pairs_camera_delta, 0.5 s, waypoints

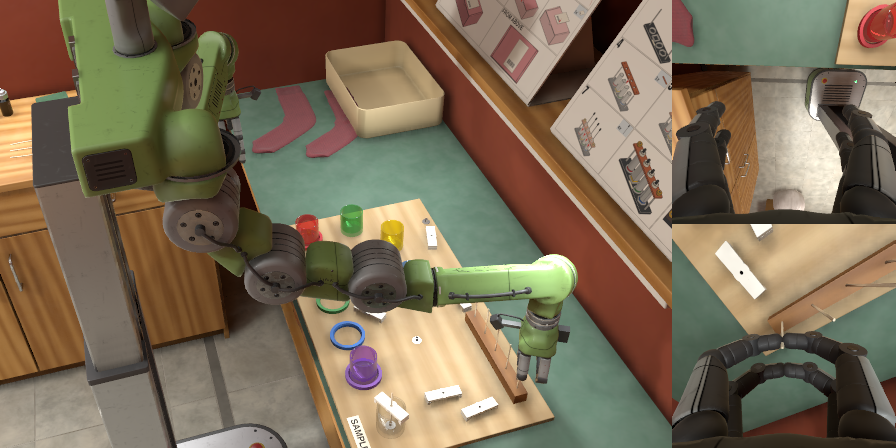R 376 286 1519, 1 76 65, 22 -64 74, 0, tips 18 -8 130, 18 6 130, -18 6 130, -18 -6 130. L -264 -201 1926, 1 76 65, 29 62 -73, 126, tips 18 74 147, 18 -74 147, -18 -74 147, -18 74 147. Base. Camera 1301, -2 -76 -65

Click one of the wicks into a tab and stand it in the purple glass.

R: position x=-18 y=-45 z=-20 thumb thumb_x=+0 thumb_y=+8 thumb_z=-5 index index_x=+0 index_y=-13 index_z=-8 middle middle_x=+0 middle_y=-12 middle_z=-9 ring ring_x=+0 ring_y=+12 ring_z=-9 | L: position x=+0 y=+0 z=+0 rotation rx=+0.0 ry=+0.0 rz=+0.0 | base forward=+0 left=+0 turn_left=+0.0
